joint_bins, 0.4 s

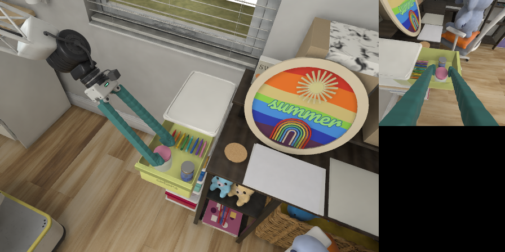R joints -50 19 110 -60 37 -85, 790 532 75, 67 -1 -74, -1 -100 1, 59. Torso joints 145. Camera 1003 143 774, -19 59 -78, 92 38 7

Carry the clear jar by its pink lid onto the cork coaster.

129 116 110 159 143 89 63 128
